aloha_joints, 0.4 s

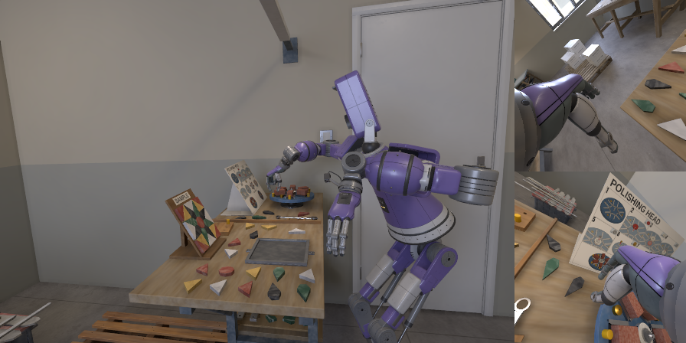R joints 70 97 -40 125 61 -75 71, 431 -433 136, 0 0 -100, 81 -59 0, 17, tips 15 24 124, 15 69 125, 7 43 74, -10 40 66. L joints 133 91 -93 129 59 -95 83, 415 423 158, 0 0 -100, -64 -77 0, 96, tips 15 12 123, 21 -106 124, 4 -106 125, -13 -107 122. Torso joints 395. Base. Camera 726 1174 480, -13 -98 -15, -99 13 -5
[2.314, 1.592, -1.632, 2.248, 1.031, -1.662, 1.457, 1.00, 0.015, 0.012, 0.123, 0.021, -0.106, 0.124, 0.004, -0.106, 0.125, -0.013, -0.107, 0.122, 1.228, 1.698, -0.696, 2.184, 1.061, -1.303, 1.247, 0.18, 0.015, 0.024, 0.124, 0.015, 0.069, 0.125, 0.007, 0.043, 0.074, -0.010, 0.040, 0.066, 0.395, 0.000, 0.000, 0.000]

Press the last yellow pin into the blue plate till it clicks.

[2.316, 1.592, -1.629, 2.247, 1.034, -1.664, 1.454, 1.00, 0.015, 0.012, 0.123, 0.021, -0.106, 0.124, 0.004, -0.106, 0.125, -0.013, -0.107, 0.122, 1.365, 1.253, -0.704, 1.947, 0.938, -1.401, 0.898, 0.18, 0.015, 0.025, 0.125, 0.015, 0.069, 0.125, 0.007, 0.043, 0.075, -0.010, 0.041, 0.065, 0.394, 0.000, 0.000, 0.000]
